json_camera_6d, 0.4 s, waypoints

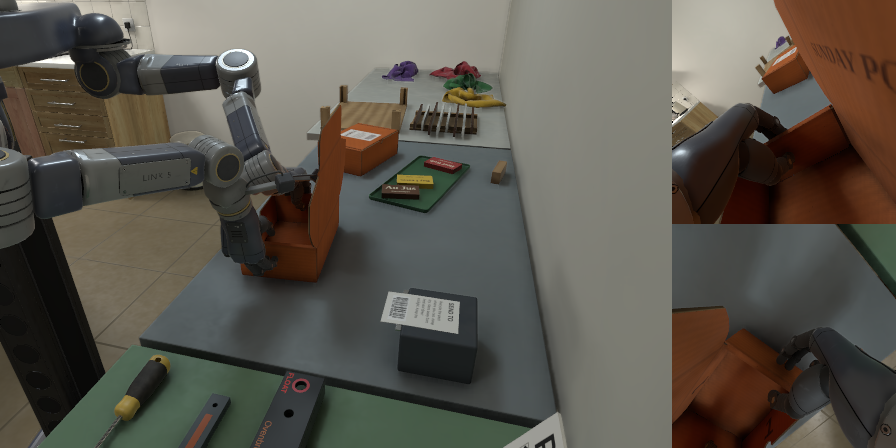R -127 42 882, 22 12 97, -2 99 -12, 36, tips 15 21 124, 24 73 125, 6 72 125, -10 41 66, -22 39 59. L -79 -46 1093, 16 66 74, -15 75 -64, 5, tips 16 -40 122, 23 -60 125, 6 -61 124, -10 -44 57, -22 -42 51. Base. Camera 539, -1 -88 -48
{"right": {"position": [-0.127, 0.042, 0.882], "rotation": [0.975, -0.003, -0.221, -0.024, 0.993, -0.118], "gripper": 0.036, "thumb": [0.015, 0.021, 0.124], "index": [0.024, 0.073, 0.125], "middle": [0.006, 0.072, 0.125], "ring": [-0.010, 0.041, 0.066], "little": [-0.022, 0.039, 0.059]}, "left": {"position": [-0.079, -0.046, 1.093], "rotation": [0.976, 0.012, -0.218, -0.152, 0.752, -0.641], "gripper": 0.005, "thumb": [0.016, -0.040, 0.122], "index": [0.023, -0.060, 0.125], "middle": [0.006, -0.061, 0.124], "ring": [-0.010, -0.044, 0.057], "little": [-0.022, -0.042, 0.051]}, "base": [0.000, 0.000, 0.000]}

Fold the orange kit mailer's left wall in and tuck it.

{"right": {"position": [-0.129, 0.037, 0.881], "rotation": [0.975, 0.001, -0.220, -0.045, 0.980, -0.194], "gripper": 0.022, "thumb": [0.016, 0.037, 0.121], "index": [0.023, 0.065, 0.124], "middle": [0.006, 0.065, 0.123], "ring": [-0.010, 0.041, 0.064], "little": [-0.021, 0.040, 0.059]}, "left": {"position": [-0.081, -0.042, 1.095], "rotation": [0.974, -0.003, -0.226, -0.163, 0.687, -0.709], "gripper": 0.003, "thumb": [0.016, -0.039, 0.122], "index": [0.023, -0.061, 0.125], "middle": [0.006, -0.062, 0.124], "ring": [-0.010, -0.044, 0.058], "little": [-0.022, -0.042, 0.051]}, "base": [0.000, 0.000, 0.000]}
